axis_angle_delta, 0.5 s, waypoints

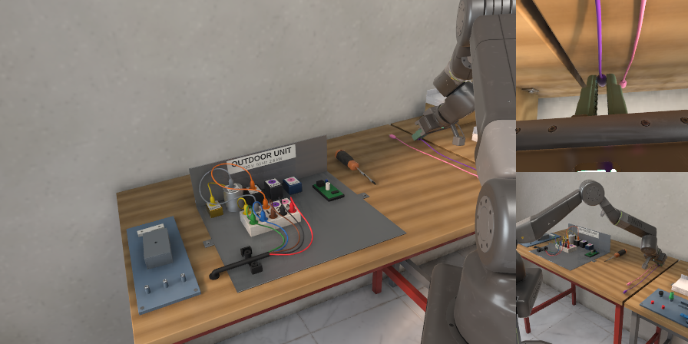R 268 -767 809, 53 -47 -71, 66 75 0, 11. Base. Camera 168 496 1333, 43 -78 -46, -89 -44 -10

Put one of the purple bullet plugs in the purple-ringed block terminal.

position: -4.0 9.1 11.8; rotation: -0.38 0.35 0.85 31.9; gripper: 0.0
